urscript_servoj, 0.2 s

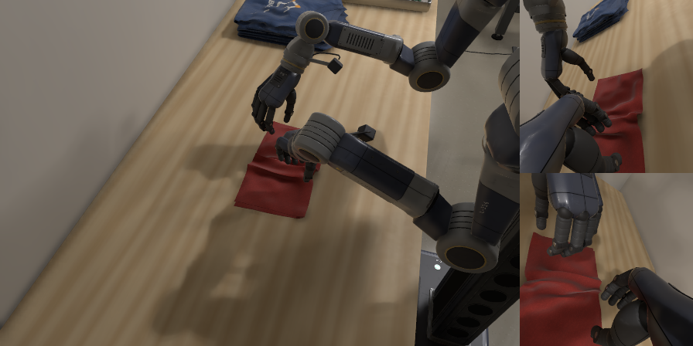R joints 13 21 -26 87 35 -79 -43, 486 -57 92, 0 0 -100, 51 86 0, 40, tips 15 19 125, 21 74 125, 4 74 126, -13 75 121, -28 76 109. L joints 10 2 -18 107 29 -84 -48, 393 67 91, 0 -1 -100, -50 86 -1, 40, tips 15 -19 124, 21 -74 125, 4 -74 125, -12 -75 121, -28 -77 109. Torso joints 681. Base. Camera 280 662 778, 22 -61 -76, -95 -31 -3
servoj([0.2203, 0.3732, -0.4601, 1.5271, 0.6143, -1.3863, -0.7502]) # right
rq_move(150) # right
set_thumb([0.015, 0.019, 0.125]) # right
set_index([0.021, 0.074, 0.125]) # right
set_middle([0.004, 0.074, 0.126]) # right
set_ring([-0.013, 0.075, 0.121]) # right
set_little([-0.028, 0.076, 0.109]) # right
servoj([0.1724, 0.0423, -0.3158, 1.8646, 0.5130, -1.4741, -0.8342]) # left
rq_move(149) # left
set_thumb([0.015, -0.019, 0.124]) # left
set_index([0.021, -0.074, 0.125]) # left
set_middle([0.004, -0.074, 0.125]) # left
set_ring([-0.012, -0.075, 0.121]) # left
set_little([-0.028, -0.077, 0.109]) # left
set_torso([0.681])
set_base([0.000, 0.000, 0.0000])

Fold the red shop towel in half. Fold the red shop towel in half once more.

servoj([0.2411, 0.2964, -0.4466, 1.6355, 0.5163, -1.3810, -0.6378]) # right
servoj([0.1834, 0.0007, -0.3014, 1.9246, 0.4434, -1.4452, -0.7344]) # left
rq_move(148) # left
set_base([0.000, 0.000, 0.0001])
